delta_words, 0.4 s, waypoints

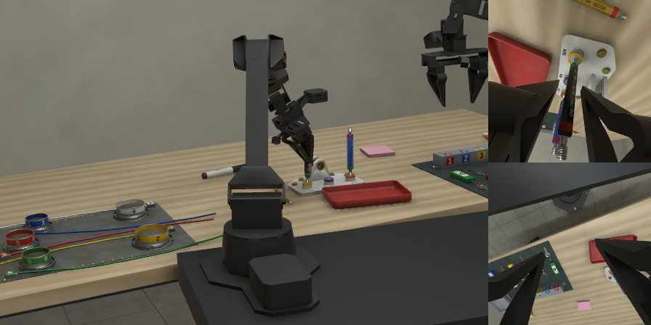R 441 383 1713, 2 100 -3, -96 1 -28, 66. L 128 548 1884, 42 90 14, -34 1 94, 29. Camera 638, -1 28 96, 100 4 0

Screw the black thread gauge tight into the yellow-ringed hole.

R right 0 tipaway 0 L left 6 up 2 away 4 tipnear 1 ccw 21
